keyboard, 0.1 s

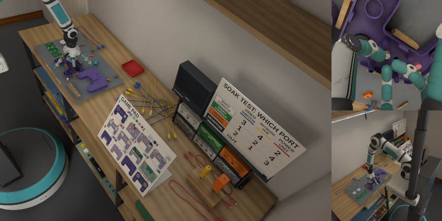R -418 1134 1208, -6 100 1, -35 -3 94, 15, tips 0 -16 133, 111 -36 131, 9 13 133, -9 13 133, -113 -36 129. Base. Camera 1983, 13 78 62, 99 -17 0

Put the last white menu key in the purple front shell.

> a1 r5 s7 e7
